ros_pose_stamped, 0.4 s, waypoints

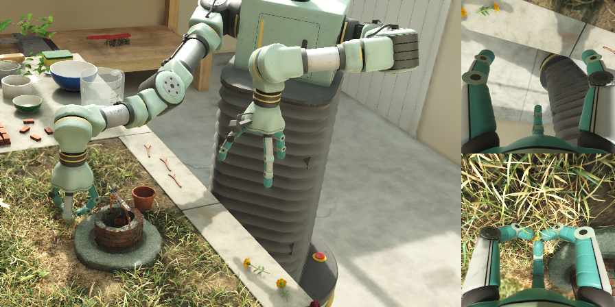R 653 -347 -5, 1 0 -100, 26 97 1, 13, tips 0 -15 132, 12 7 131, -13 8 132. L 521 39 172, 0 0 -100, 0 -100 0, 142, tips 0 82 147, 71 -41 147, -71 -41 147. Camera 1879 263 904, -87 -18 -46, -26 96 11
right_pose: {position: {x: 0.6527, y: -0.3474, z: -0.0053}, orientation: {x: 0.129, y: 0.992, z: 0.003, w: 0.003}}
right_gripper: {position: 0.0134}
right_thumb: {thumb_x: 0.0000, thumb_y: -0.0154, thumb_z: 0.1316}
right_index: {index_x: 0.0116, index_y: 0.0068, index_z: 0.1311}
right_middle: {middle_x: -0.0130, middle_y: 0.0079, middle_z: 0.1320}
left_pose: {position: {x: 0.5207, y: 0.0388, z: 0.1724}, orientation: {x: -1.000, y: 0.000, z: 0.001, w: 0.001}}
left_gripper: {position: 0.1421}
left_thumb: {thumb_x: 0.0000, thumb_y: 0.0820, thumb_z: 0.1466}
left_index: {index_x: 0.0711, index_y: -0.0411, index_z: 0.1465}
left_middle: {middle_x: -0.0711, middle_y: -0.0411, middle_z: 0.1465}

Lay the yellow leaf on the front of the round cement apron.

right_pose: {position: {x: 0.6523, y: -0.3475, z: 0.0000}, orientation: {x: 0.129, y: 0.992, z: 0.000, w: 0.000}}
right_gripper: {position: 0.0112}
right_thumb: {thumb_x: 0.0000, thumb_y: -0.0154, thumb_z: 0.1325}
right_index: {index_x: 0.0117, index_y: 0.0070, index_z: 0.1307}
right_middle: {middle_x: -0.0114, middle_y: 0.0067, middle_z: 0.1309}
left_pose: {position: {x: 0.5203, y: 0.0385, z: 0.1726}, orientation: {x: -1.000, y: 0.000, z: 0.001, w: 0.001}}
